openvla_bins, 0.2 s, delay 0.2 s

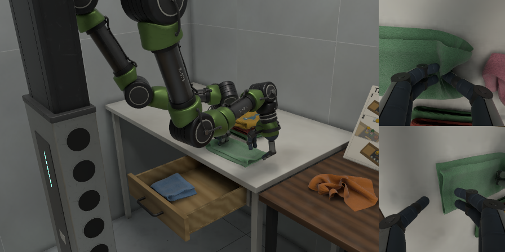R 259 93 1413, -15 73 67, -58 -61 53, 43, tips 0 -31 146, 12 30 147, -12 30 147. L 127 62 1597, 10 92 39, -61 -25 75, 4, tips 0 9 142, 12 -12 145, -12 -12 145. Base. Camera 1479, -5 -92 -38

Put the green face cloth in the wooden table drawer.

128 128 128 128 128 128 89 128 128 128 128 128 128 128 128 128 127 126 128 114 133 118 0 128 128 128 128 128 128 128 128 128 128 128 128
